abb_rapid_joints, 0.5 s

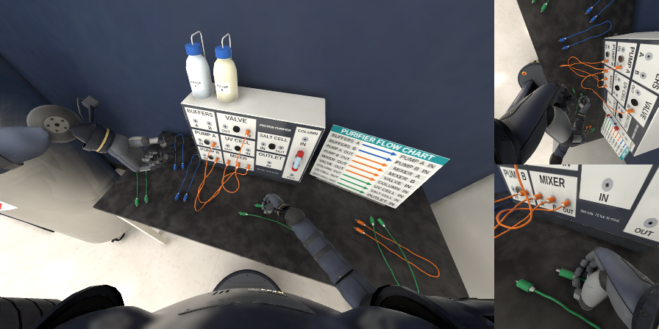R joints -1 17 -30 89 15 -32 45, 466 -74 6, 6 52 -85, 99 -11 0, 0, tips 18 36 106, 19 53 108, 6 43 73, -10 40 65, -21 39 59. L joints 88 82 -88 119 -68 58 -46, 462 231 405, 27 -93 -26, -1 -27 96, 21, tips 17 -22 107, 17 -72 108, 6 -43 74, -10 -40 66, -21 -39 59. Torso joints 878. Base. Head 0 52. Camera 127 0 763, 62 0 -78, 0 -100 0
T_ROB_R: MoveAbsJ [-1.2,17.5,-29.6,88.9,15.2,-31.9,45.2], vmax, fine, tool0;
T_ROB_R: g_MoveTo 0.0;
T_ROB_R: Set_thumb [17.6,35.8,106.2];
T_ROB_R: Set_index [19.0,52.7,107.7];
T_ROB_R: Set_middle [6.5,43.5,73.2];
T_ROB_R: Set_ring [-9.7,40.0,64.8];
T_ROB_R: Set_little [-21.4,39.3,58.5];
T_ROB_L: MoveAbsJ [87.7,82.3,-87.9,119.2,-67.8,58.5,-46.5], vmax, fine, tool0;
T_ROB_L: g_MoveTo 20.9;
T_ROB_L: Set_thumb [17.0,-21.8,106.7];
T_ROB_L: Set_index [16.6,-72.0,108.0];
T_ROB_L: Set_middle [6.5,-43.3,74.1];
T_ROB_L: Set_ring [-9.7,-40.2,66.0];
T_ROB_L: Set_little [-21.1,-39.1,59.2];
Set_torso [877.7];
Set_base [0.0,0.0,0.0];
Set_head [0.0,51.5];

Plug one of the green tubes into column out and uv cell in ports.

T_ROB_R: MoveAbsJ [-1.5,17.7,-29.3,90.6,15.1,-33.2,45.4], vmax, fine, tool0;
T_ROB_R: Set_thumb [17.6,39.7,104.2];
T_ROB_R: Set_index [20.0,48.9,105.8];
T_ROB_R: Set_middle [6.5,43.5,67.9];
T_ROB_R: Set_ring [-9.7,39.9,59.5];
T_ROB_R: Set_little [-20.6,39.8,55.0];
T_ROB_L: MoveAbsJ [87.6,82.4,-88.0,119.3,-67.9,58.3,-46.4], vmax, fine, tool0;
T_ROB_L: g_MoveTo 21.0;
T_ROB_L: Set_thumb [17.0,-21.2,106.7];
T_ROB_L: Set_index [17.0,-72.7,107.8];
T_ROB_L: Set_middle [6.4,-43.3,74.2];
T_ROB_L: Set_ring [-9.8,-40.1,66.0];
T_ROB_L: Set_little [-21.7,-38.9,59.3];
